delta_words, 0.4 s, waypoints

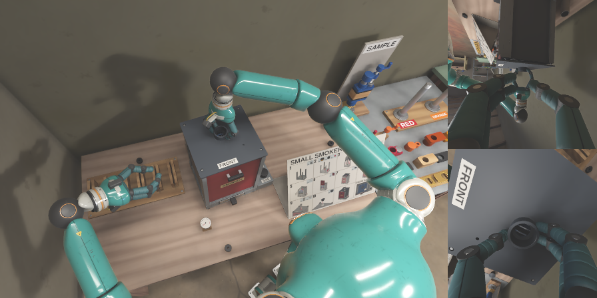R -4 750 509, -3 100 -3, -80 0 59, 40, tips 0 -29 145, 12 29 146, -12 28 146. L -205 707 327, 69 39 61, -66 -1 75, 20, tips 0 20 146, 12 -18 147, -12 -18 147. Base. Camera 1109, 1 86 51, 100 -1 0

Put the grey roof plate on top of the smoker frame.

R down 8 tipaway 0 close 15t500534484i500472491m500472490 L near 1 close 1t500500499i500500500m500500500 B500500500
